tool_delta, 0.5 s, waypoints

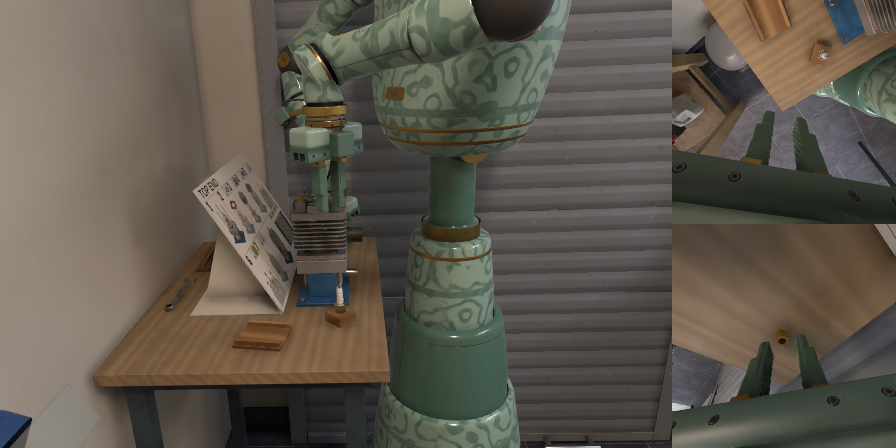R 5 459 1310, 18 96 19, -75 0 67, 27. L -19 214 782, 0 100 0, 75 0 66, 22. Base. Camera 485, -1 31 95, 100 4 0

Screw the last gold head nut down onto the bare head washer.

R502500509499500499483 L500500500
